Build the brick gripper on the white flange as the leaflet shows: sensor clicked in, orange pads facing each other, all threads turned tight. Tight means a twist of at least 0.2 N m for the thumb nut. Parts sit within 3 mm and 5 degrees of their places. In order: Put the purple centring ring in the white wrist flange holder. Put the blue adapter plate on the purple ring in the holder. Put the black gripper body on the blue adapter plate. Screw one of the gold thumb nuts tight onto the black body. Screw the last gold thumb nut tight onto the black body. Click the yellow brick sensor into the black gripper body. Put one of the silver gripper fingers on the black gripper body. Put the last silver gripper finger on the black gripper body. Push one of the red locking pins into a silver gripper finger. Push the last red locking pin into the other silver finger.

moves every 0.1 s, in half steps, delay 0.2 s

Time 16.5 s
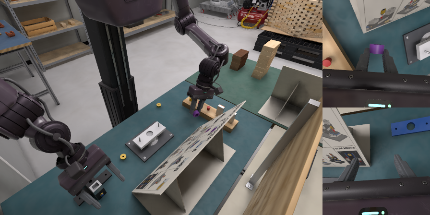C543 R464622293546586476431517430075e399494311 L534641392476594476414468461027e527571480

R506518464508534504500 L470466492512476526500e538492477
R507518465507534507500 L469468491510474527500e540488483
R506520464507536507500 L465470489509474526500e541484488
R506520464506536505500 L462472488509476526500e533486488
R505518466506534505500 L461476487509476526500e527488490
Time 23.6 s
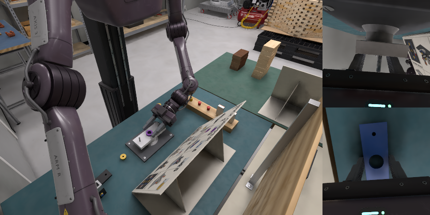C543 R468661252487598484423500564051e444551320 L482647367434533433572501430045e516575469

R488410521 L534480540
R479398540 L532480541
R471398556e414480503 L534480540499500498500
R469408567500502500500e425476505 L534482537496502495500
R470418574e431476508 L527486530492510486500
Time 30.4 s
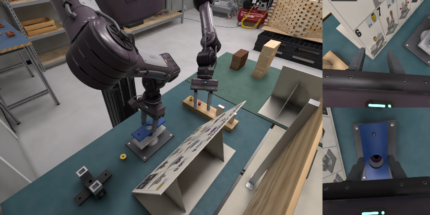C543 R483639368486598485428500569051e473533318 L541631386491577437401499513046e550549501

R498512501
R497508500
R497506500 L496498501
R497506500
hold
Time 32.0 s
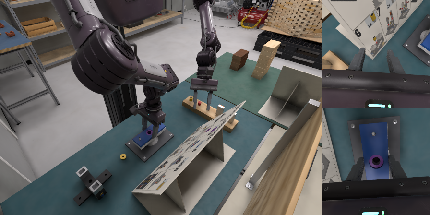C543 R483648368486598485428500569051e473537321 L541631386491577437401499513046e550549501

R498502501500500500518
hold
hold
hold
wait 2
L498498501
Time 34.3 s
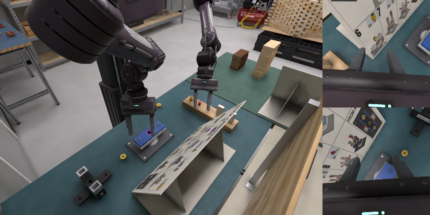C543 R480620343507591460401511507069e471515310 L541631386491577437401499513046e550549501

R489492458492476499500e422468475
R494494467494482499500e439466485
R497494475494482499500e415478485
R496494478494482499500e373494491
R494494477494484499500e356504503
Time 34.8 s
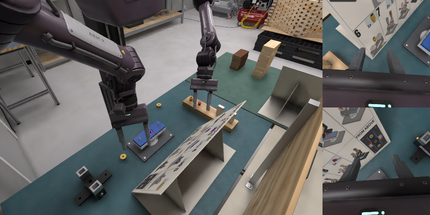C543 R478618329519588456403511480069e444506301 L541631386491577437401499513046e550549501

R494494477496486498500e367506515
R495494476496486498500e391510527
R497494475494484499500e417506525
R498494470494482499500e432498525
R498494457492474499500e426492531
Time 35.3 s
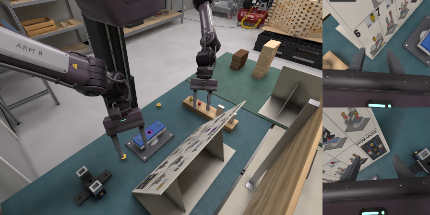C543 R476617323524586455406510468069e416508304 L540631386491577437401500513046e550549501

R493492443489466498500e422492539
R488490439488464497500
R487490441488464497500
R489490441487464499500e455484530
R491492443487464499500e471482521
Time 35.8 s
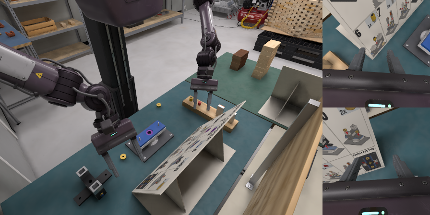C543 R474615307539581456420506440069e392505316 L541631386491577437401500513046e550549501

R491494447489466498500e481484514
R493494456490472500500e484488512
R495494476494484499500e491494504
hold
hold
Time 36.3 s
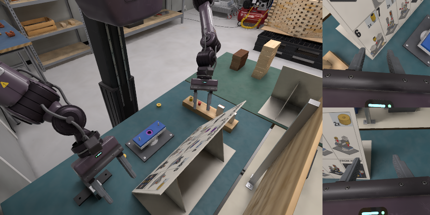C543 R472613293551577461439500421069e386502320 L541631386491577437401499513046e550549501

hold
hold
hold
R501498504
hold
R501498504
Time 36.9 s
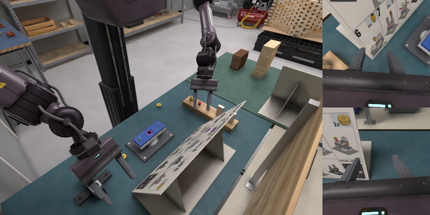C543 R472613294551577461439501421069e386502320 L541631386491577437401499513046e550549501

hold
hold
hold
B496504502
B486513508
R499496506498500501500 B475523515
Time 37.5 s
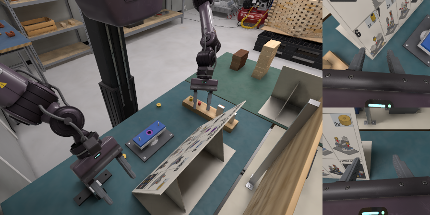C543 R473613294551577461439501421069e387502320 L541631386491577437401499513046e550549501

B466531520
B461535522
B461535522
B466531520
B475523515
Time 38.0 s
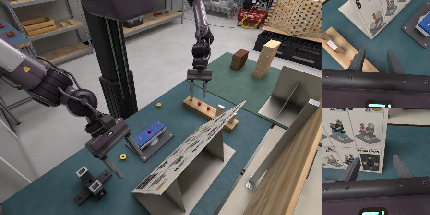C543 R477613314553577464444500417069e389501335 L540631410495577436400499508046e543549526

B487512508
hold
hold
hold
hold
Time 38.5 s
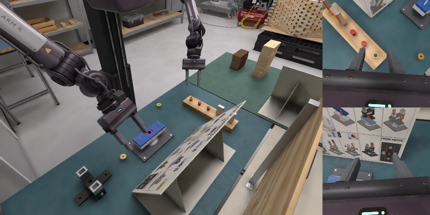C543 R479613330555577466448500415069e392502347 L538631429498577436400500503046e535550544

hold
hold
hold
hold
hold
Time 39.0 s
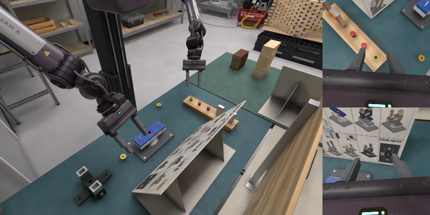C543 R479613330555577466448500415069e391502347 L537631429498577436400499503046e535549544

hold
R471508498502502503493 L522498518500486500500
R441520495503504505500 L547496533500472500500
R422530492504506507500e495484507 L561496541499466498500
R412536488508506509500e499484503 L563498542499462498500
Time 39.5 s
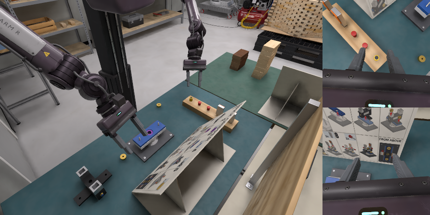C543 R476615329553578467447500415069e390501348 L541631430502577436400499496046e535548547

R409540486508506509500 L565500541500462500500
R409540483506508510500 L567500540500462500500
R408542484506508510500 L565500541500462500500
R408542484508506509500 L566498543499462498500
R410544485508506509500 L564498544499462498500
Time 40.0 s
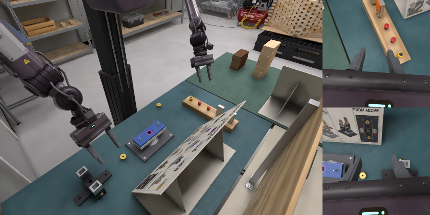C543 R452626325544584469441500419062e389498349 L559631441524577441408499461046e533543552

R418544485506508510500 L564498544499462498500
R439542487505506509500 L560500544500464500500
R462536490503504505500 L553500539500468500500
R483520494 L531500521500480500500
L511498507
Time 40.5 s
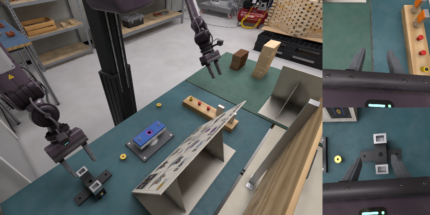C543 R431638320535589472437501422062e393502346 L577630453544577453427500432046e532542554

hold
hold
hold
R499498503501500502500
L499500503
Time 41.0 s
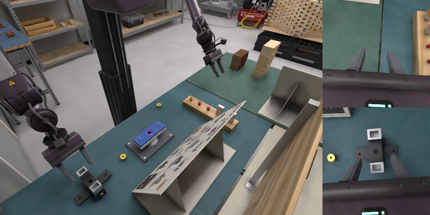C543 R430640319535590472436500423062e394503345 L579630454546577456431500427046e532542554

R501498502500500500500
L500500504
hold
L499500503
hold
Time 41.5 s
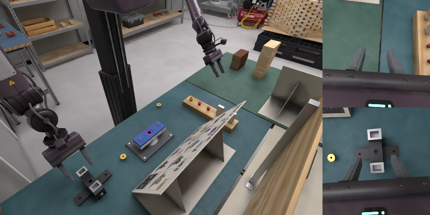C543 R430639319534590472436500423062e394502345 L579630454546577456431500427046e532542554

R502508499
R509526495
R514536492
R515538489e529540490
R513540490
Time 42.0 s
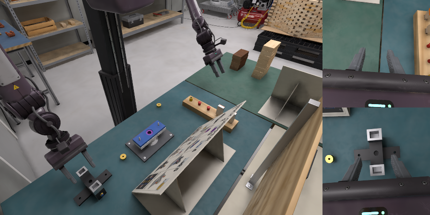C543 R432644318534590472437500423062e398507343 L579630455546577456431500427046e532542554

R509540492
R515532489
R510526494
R508516498
hold
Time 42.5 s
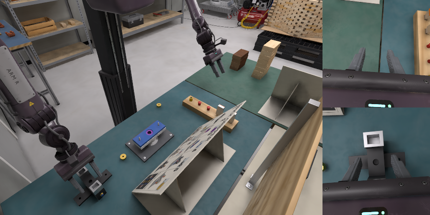C543 R435655315534590472436500423062e405517341 L579630454546577456431500427046e532542554

hold
R497498502500500500460
R498498501500500500460
R498498501500500500460
hold
R499498503498500501460
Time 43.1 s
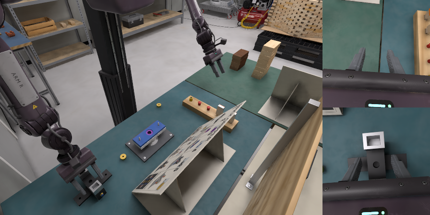C543 R435656315534590472436500423062e405518341 L579630455546577456431500427046e532542554

R499498503498500501460
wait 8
R498498501
hold
hold
R499472503
R500442504
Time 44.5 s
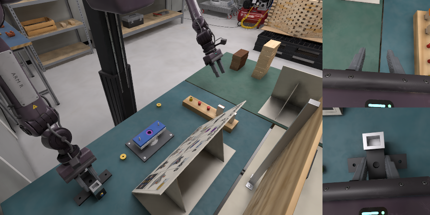C543 R435656315534590472436500423034e405518341 L579630454546577456431500427046e532542554

R513418515499502498500
R527408531
R542416545499502498500
R554430557
R563446565502502499500
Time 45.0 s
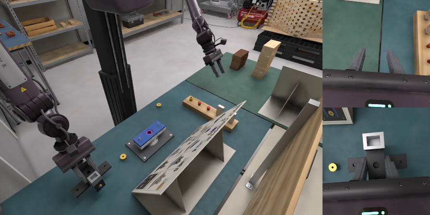C543 R438640318533590471436500424034e396504344 L579630454546577456431500427046e532542554

R567458568502504499500
R567470572
R568476574499502498500
R569482576
R569486576500502500500
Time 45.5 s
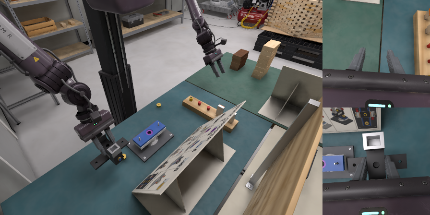C543 R455627335533590471434500425034e392499346 L580631454546577456431500427046e532542554

R569494576
R571500575500502500500
R568512574502504499500e569562476
R562522568
R545534550
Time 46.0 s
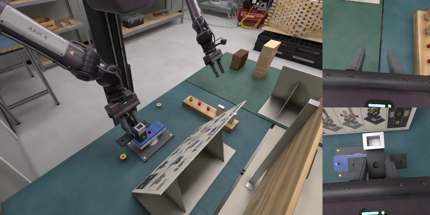C543 R476625357532590470432500427034e406514340 L580630455546577456431500427046e532542554

R525540536500500500500
R510524517
hold
R496498500
R497498502
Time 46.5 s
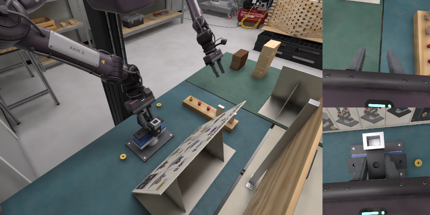C543 R486634367532590470431500428034e418524339 L580631455546577456431500427046e532542554

hold
R498504501
R498510501500502500500
R498510504
R498506504
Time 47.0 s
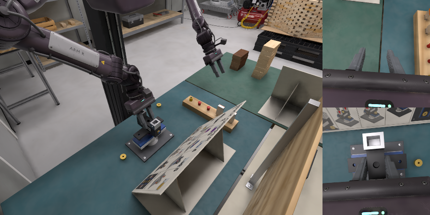C543 R485634367532590470431500428034e418524339 L580631455546577456431500427046e532542554

R497504502
R498504501
hold
hold
hold
